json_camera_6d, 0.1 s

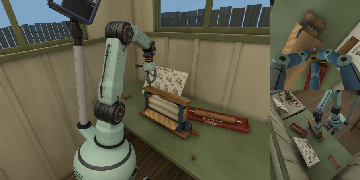R 112 -67 1120, 9 89 45, 71 -37 60, 13, tips 0 -16 147, 11 6 146, -13 8 147. Base. Camera 740, -8 -89 -45
{"arm": {"position": [0.112, -0.067, 1.120], "rotation": [-0.698, -0.272, 0.663, 0.711, -0.373, 0.596], "gripper": 0.013, "thumb": [0.000, -0.016, 0.147], "index": [0.011, 0.006, 0.146], "middle": [-0.013, 0.008, 0.147]}, "base": [0.000, 0.000, 0.000]}

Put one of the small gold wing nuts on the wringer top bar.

{"arm": {"position": [0.111, -0.065, 1.126], "rotation": [-0.696, -0.252, 0.672, 0.713, -0.353, 0.606], "gripper": 0.000, "thumb": [0.000, -0.007, 0.143], "index": [0.005, 0.002, 0.143], "middle": [-0.004, -0.002, 0.141]}, "base": [0.000, 0.000, 0.000]}
